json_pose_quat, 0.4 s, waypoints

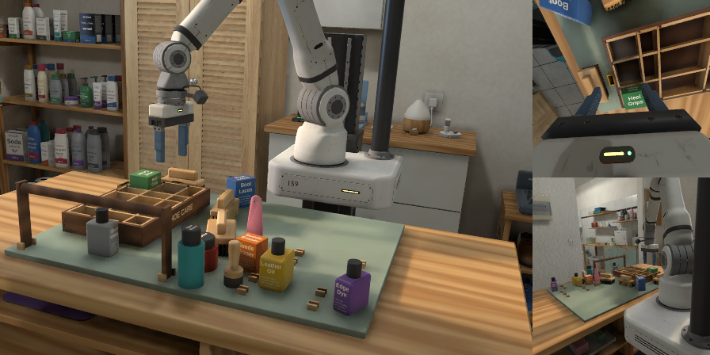R 405 -281 133, 1 0 -100, 98 -18 1, 73. Base. Camera 1525 320 440, -92 -30 -27, -32 95 5
{"arm": {"position": [0.405, -0.281, 0.133], "rotation": [0.002, 0.767, 0.642, 0.002], "gripper": 0.073}, "base": [0.000, 0.000, 0.000]}

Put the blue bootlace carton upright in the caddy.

{"arm": {"position": [0.350, -0.123, 0.107], "rotation": [0.002, 0.873, 0.488, 0.001], "gripper": 0.078}}
